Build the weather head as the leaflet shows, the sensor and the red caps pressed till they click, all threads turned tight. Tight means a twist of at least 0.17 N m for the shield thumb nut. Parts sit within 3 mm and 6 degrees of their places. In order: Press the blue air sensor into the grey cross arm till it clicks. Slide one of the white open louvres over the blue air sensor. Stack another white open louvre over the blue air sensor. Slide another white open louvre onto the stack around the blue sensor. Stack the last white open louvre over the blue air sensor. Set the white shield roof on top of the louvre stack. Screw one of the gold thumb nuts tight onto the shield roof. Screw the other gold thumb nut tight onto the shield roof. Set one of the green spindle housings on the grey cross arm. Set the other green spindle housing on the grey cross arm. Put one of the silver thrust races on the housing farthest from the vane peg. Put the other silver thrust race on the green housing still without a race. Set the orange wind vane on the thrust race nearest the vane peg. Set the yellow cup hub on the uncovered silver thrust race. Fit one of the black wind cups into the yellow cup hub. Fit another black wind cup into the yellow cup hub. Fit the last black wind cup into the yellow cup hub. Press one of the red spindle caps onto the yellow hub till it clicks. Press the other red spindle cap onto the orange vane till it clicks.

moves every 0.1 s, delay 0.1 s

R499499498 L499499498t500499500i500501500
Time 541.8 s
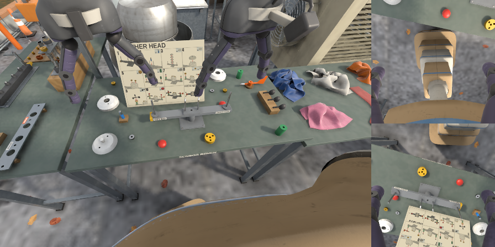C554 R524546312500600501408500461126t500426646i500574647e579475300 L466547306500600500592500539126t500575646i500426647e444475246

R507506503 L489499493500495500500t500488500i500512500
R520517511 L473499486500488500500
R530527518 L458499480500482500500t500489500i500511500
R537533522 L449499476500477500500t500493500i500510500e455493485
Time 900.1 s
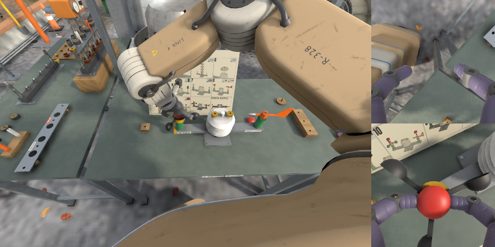C554 R494611343520589540589500455028t500478628i500523628e523518315 L379585262500600500432500573056t500537646i500464646e371505210

R502497499
hold
hold
Rt500517491i500473486
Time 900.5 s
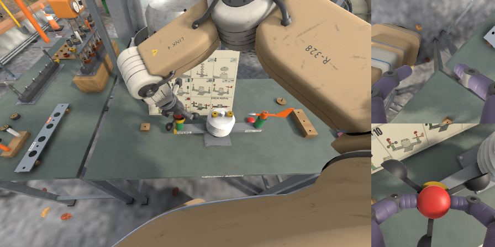C554 R494611343520589540589500455028t500478629i500523628e523517315 L379585261500600500432500573056t500537646i500464646e372505210

R501499499t500506498i500489497
Rt500499500i500500501
Rt500497500i500502500
Rt500495500i500503499
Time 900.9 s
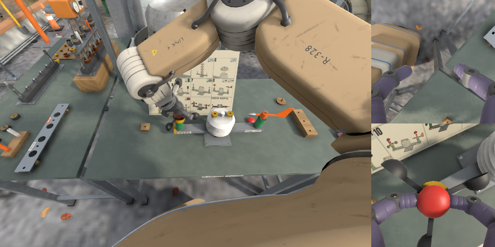C554 R494611343521589540589500455030t500477629i500524629e523517315 L379585261500600500432500573056t500537646i500464646e371505210

Rt500496500i500502499
Rt500498499i500502499
hold
R502499499
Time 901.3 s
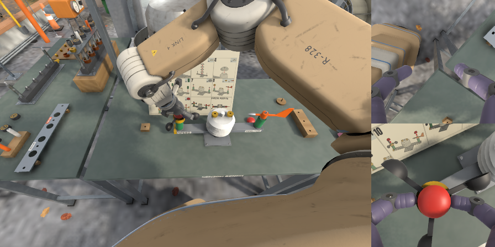C554 R494611343521589540589500455038t500472629i500527628e523517315 L379585261500600500432500573056t500537646i500464646e372505210

Rt500498501i500500501
Ri500501502
hold
R502498499t500499501
R502497499i500501501
R502495499499500501500
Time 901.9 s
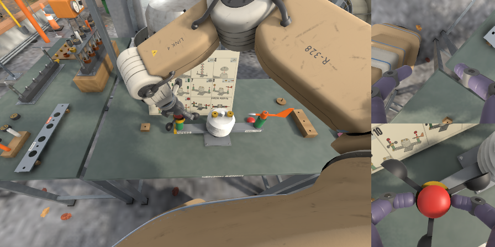C554 R494611343521589540589500455041t500471630i500528630e523517315 L379585261500600500432500573056t500537646i500464646e372505210

R502492499489500506500
R502487499478500512500
R502484500473500515500
R502485500474500515500
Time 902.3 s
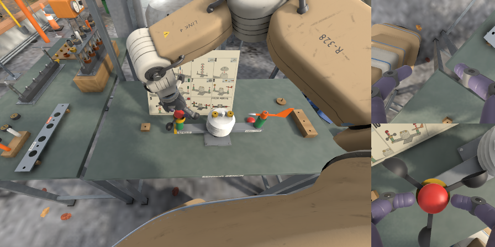C554 R494608342513596525589499455042t500470630i500529631e532514320 L379585262500600500432500573056t500537646i500464646e372505210

R502490499483500510500
hold
hold
hold
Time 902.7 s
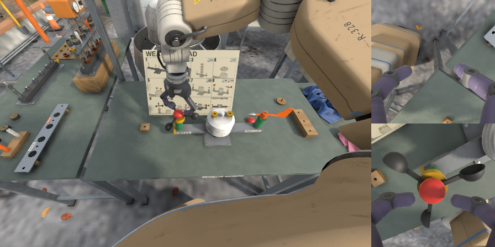C554 R493604341500600500589500455042t500470630i500529631e542514325 L379585261500600500432500573056t500537646i500464646e371505209

hold
hold
R503500500
hold
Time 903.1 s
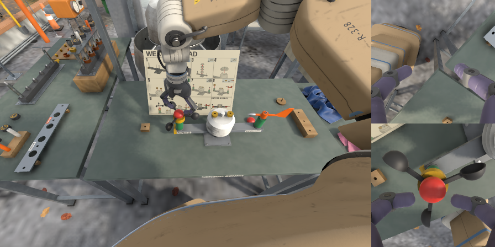C554 R494604341500600500589500455042t500470630i500529631e542514325 L379585261500600500432500573056t500537646i500464646e371505209

hold
R502499499
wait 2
Rt500513500i500488500
hold
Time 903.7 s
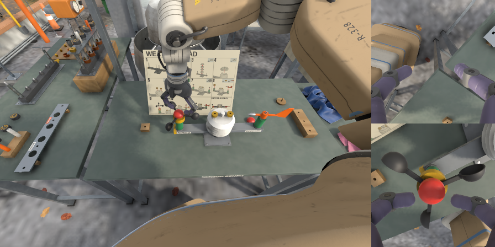C554 R494604341500600500589500455042t500470630i500529631e542514325 L379585261500600500432500573056t500537646i500464646e371505209

Rt500511500i500488500
Rt500506500i500495500
Rt500495500i500499500
Rt500497498i500494497
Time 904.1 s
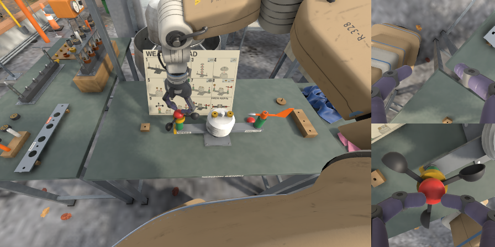C554 R494604341500600500589500455016t500484630i500517631e542514325 L379585261500600500432500573056t500537646i500464646e371505209

Rt500501500i500498500
Rt500504498i500494497
Rt500509496i500489494
Rt500502499i500497499
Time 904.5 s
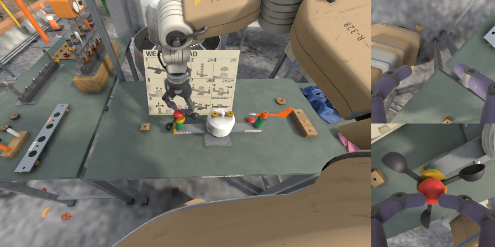C554 R494604341500600500589500455012t500484629i500513629e542514325 L379585261500600500432500573056t500537646i500464646e371505209

R501501499t500504499i500494498
R501504498t500498503i500507504
R502506498
R502507499
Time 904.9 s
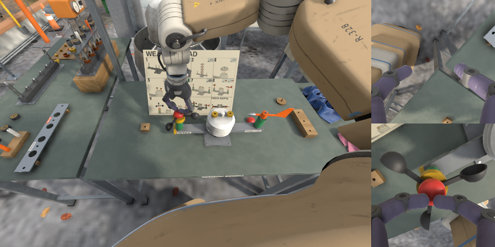C554 R494606341500600500589500455006t500487628i500509628e542515326 L379585261500600500432500573056t500537646i500464646e371505209

R502509499i500504502
R503511499t500497503i500504503
R503512499t500496505i500504505
R503513499t500496505i500504505
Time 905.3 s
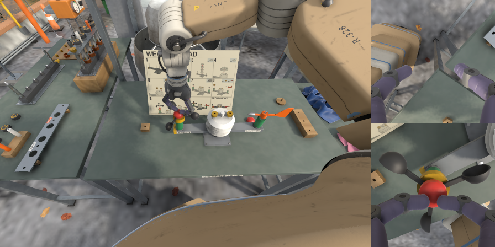C554 R493607342499600501589501455008t500488626i500512626e542516327 L379585262500600500432500573056t500537646i500464646e371505210

R503513499t500500503i500499502
Rt500503502i500493500
Rt500506500i500488497
Rt500508499i500485496
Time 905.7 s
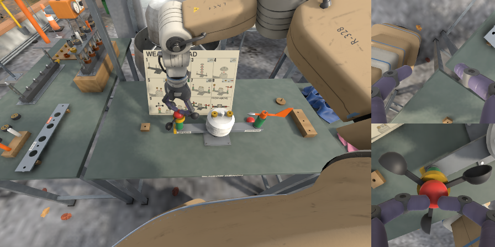C554 R493608342499600501589501455007t500489624i500512625e542516327 L379585262500600500432500573056t500537646i500464646e371505211

Ri500487497
R504507498t500504502i500491499
R505501498t500492505i500507505
R505497498t500483506i500521508
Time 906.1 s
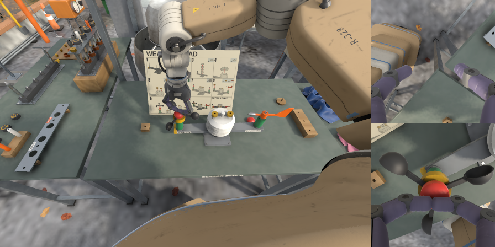C554 R493608342500600500589501455000t500491623i500505623e542516326 L379585262500600500432500573056t500537646i500464646e372505210

R505495498t500479507i500526507
R503496498t500479506i500525506
Rt500489503i500513502
Rt500496501i500504500
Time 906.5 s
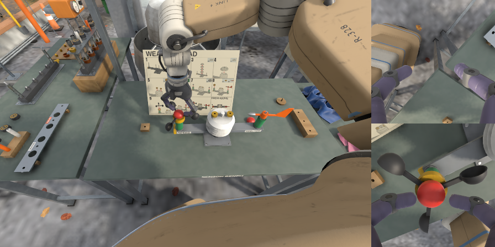C554 R494606341500600500589500455043t500469631i500530631e542515326 L379585261500600500432500573056t500537646i500464646e371505209

R501498499
R501499499t500502499
R502501499i500499500
R502504499
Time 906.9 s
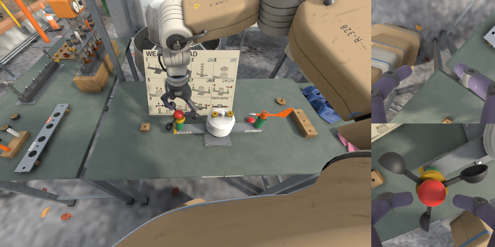C554 R494606341500600500589500455046t500468631i500531630e542515326 L379585261500600500432500573056t500537646i500464646e371505209

R502506499
R501506499
R501506499
R502505499
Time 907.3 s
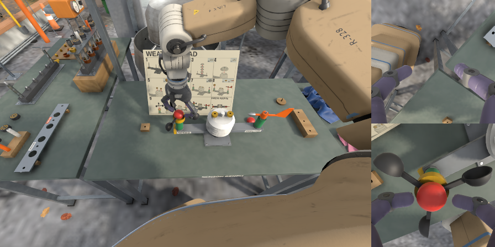C554 R494609341500600500589500455045t500469630i500531630e542517326 L379585261500600500432500573056t500537646i500464646e371505209

R502503500
R502501500
hold
hold
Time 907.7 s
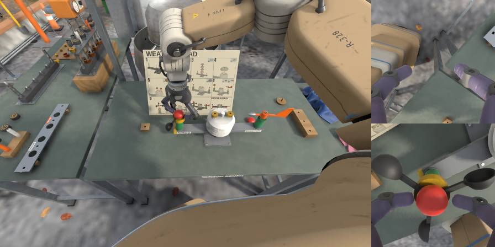C554 R494611341500600500589500455045t500469630i500531630e542518326 L379585261500600500432500573056t500537646i500464646e371505209

hold
hold
hold
R501498498
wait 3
Rt500503500i500495500
hold
Rt500507500i500495500
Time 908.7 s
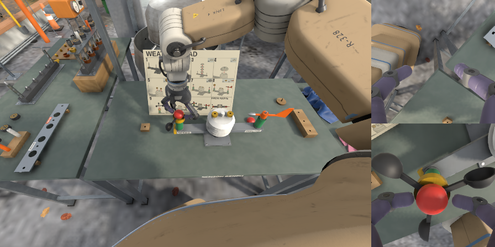C554 R494610341500600500589500455044t500469630i500530630e542518326 L379585261500600500432500573056t500537646i500464646e371505209

Ri500495500
Rt500502500i500495500
R502499499t500498499i500498500
Rt500503497i500493497
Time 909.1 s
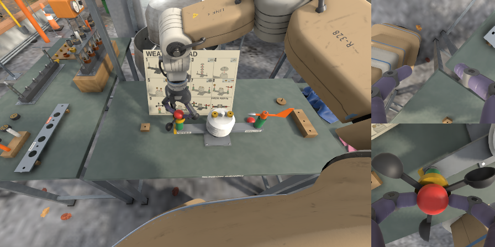C554 R494611341500600500589500455035t500473630i500524631e542518326 L379585261500600500432500573056t500537646i500464646e371505209

Rt500509495i500486493
Rt500514494i500481490
hold
Rt500514495i500481491
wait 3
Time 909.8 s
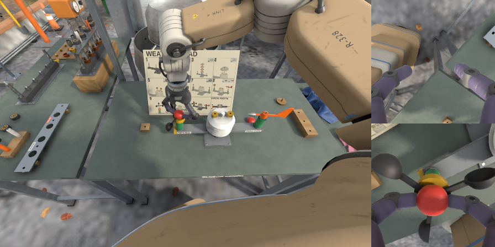C554 R494611341500600500589500455029t500476630i500522630e542518326 L379585261500600500432500573056t500537646i500464646e371505209

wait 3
R502497499
hold
hold
R502496499
hold
hold
Rt500510496i500485493
Rt500503499i500494498
R502497499t500499500i500501500
Rt500497500i500503500
Rt500495499i500504499
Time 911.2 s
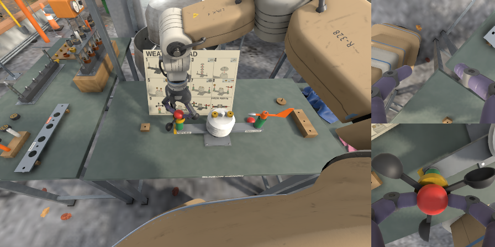C554 R494610341500600500589500455032t500474631i500523631e542518326 L379585261500600500432500573056t500537646i500464646e371505209

Rt500494499i500508499
Rt500495499
Rt500499500i500504500
hold
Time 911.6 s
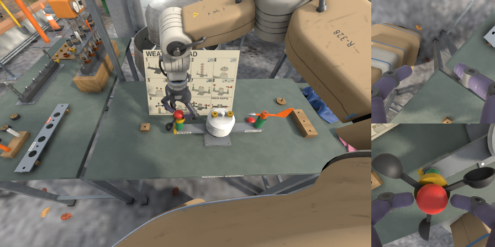C554 R494610341500600500589500455045t500468630i500530630e542518326 L379585261500600500432500573056t500537646i500464646e371505209

hold
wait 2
R501499499500499500500
R501499499500495500500
R502499499500491500500
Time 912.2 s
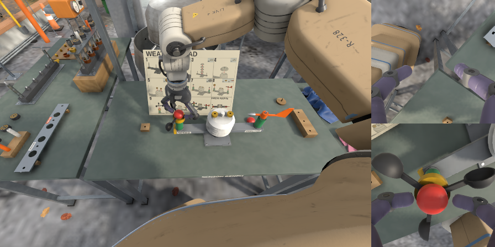C554 R494610341500600500590500456046t500469630i500531630e542518326 L379585261500600500432500573056t500537646i500464646e371505209

R502499499500489500500
R502499499500490501500
R501498499500493501500
R502498499500495500500
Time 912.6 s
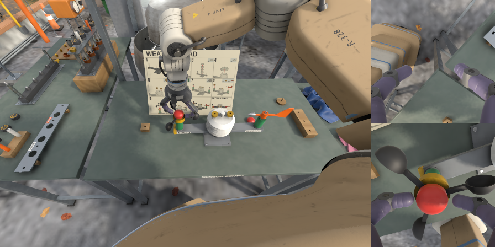C554 R494610341500600500595500470046t500469630i500531630e542517326 L379585261500600500432500573056t500537646i500464646e371505209

hold
hold
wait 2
R502500500
hold
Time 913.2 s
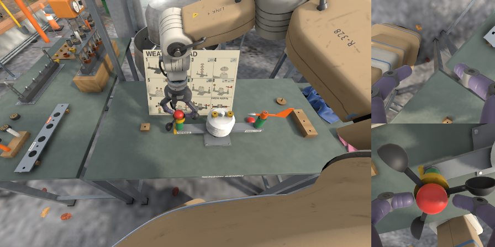C554 R494610341500600500596500473046t500469630i500531630e541517326 L379585261500600500432500573056t500537646i500464646e371505209

R501500499
hold
Ri500499500
hold
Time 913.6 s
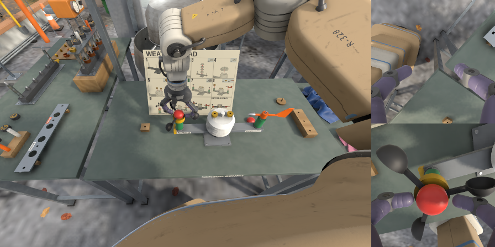C554 R494611341500600500596500473045t500469630i500531630e541517326 L379585261500600500432500573056t500537646i500464646e371505209

hold
hold
R502498499500498500500t500499500i500501500
R502498499500496500500
R502499499500496500500
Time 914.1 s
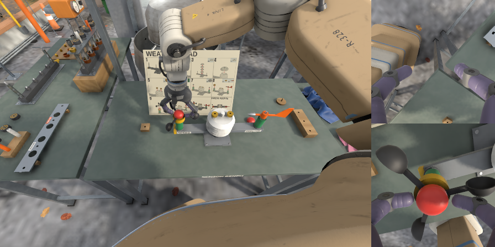C554 R494611341500600500597500474045t500469630i500530630e541517326 L379585261500600500432500573056t500537646i500464646e371505209

R502499499500497500500
R501497499
R502494500
R505483500
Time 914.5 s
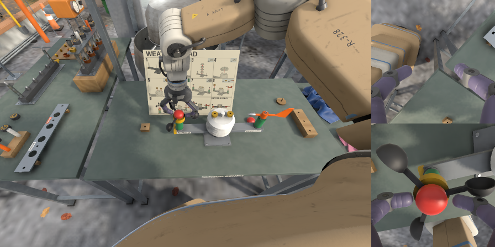C554 R494610341501600500598499478047t500468630i500531630e541517326 L379585261500600500432500573056t500537646i500464646e371505209

R512473501500502501500
R531476506500505500500
R552485511500507500500e543486505
R563494514500508500500
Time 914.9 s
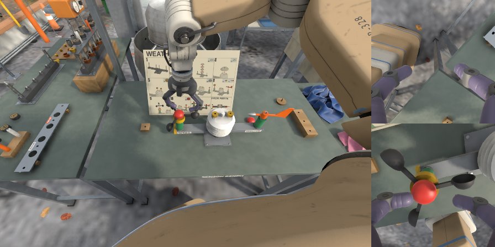C554 R500602343500600500597500475047t500468630i500531630e549511326 L379585261500600500432500573056t500537646i500464646e372505209

R565499514500508500500
R565502514501509500500
R565503514501509500500
R564503514501509500500
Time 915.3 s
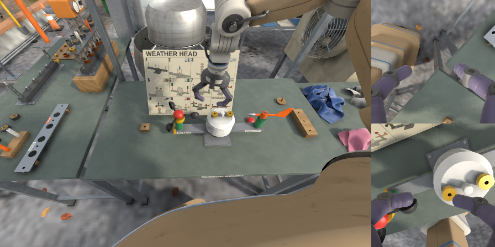C554 R526601350499600501593501463047t500468630i500531630e572509328 L379585261500600500432500573056t500537646i500464646e371505209

R566503514501509500500e549513491
R565502515501508501500e545513488
R565504514501508500500
R559512513501508500500
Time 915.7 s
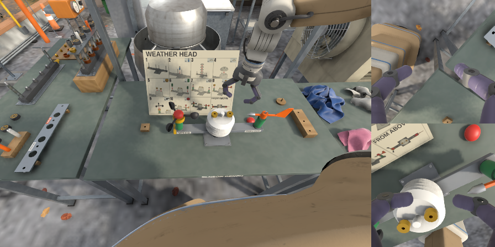C554 R554603357498600502587503452047t500468630i500531630e594514324 L379585261500600500432500573056t500537646i500464646e371505209

R551523512501508500500e522522493
R537540509500505499500e510531501
R524553505499503498500e500538507
R515553503499502498500e493534509
